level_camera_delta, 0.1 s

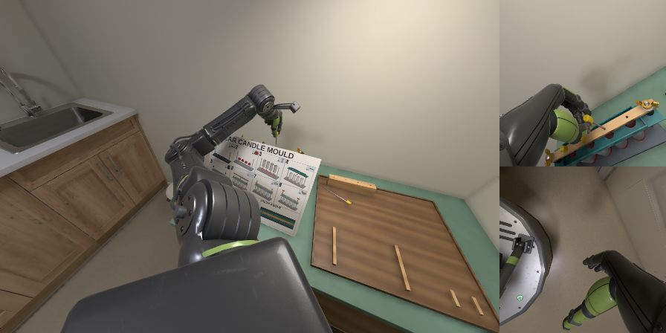R 196 990 -373, -74 67 1, 67 74 -8, 96, tips 15 -12 123, 21 106 124, 4 106 125, -13 107 122, -28 104 102. L 110 368 626, 11 99 8, -38 12 -92, 2, tips 16 -35 124, 25 -57 126, 6 -48 122, -10 -43 56, -22 -41 51. Base. Head 73 42. Camera 1427, 0 67 74, 100 0 0

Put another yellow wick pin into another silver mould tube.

R500500500500500500500t500500500i500500500r500500500 L503533500500500500498t503487496i497513495m500500500r500501500l501500500 B500500500
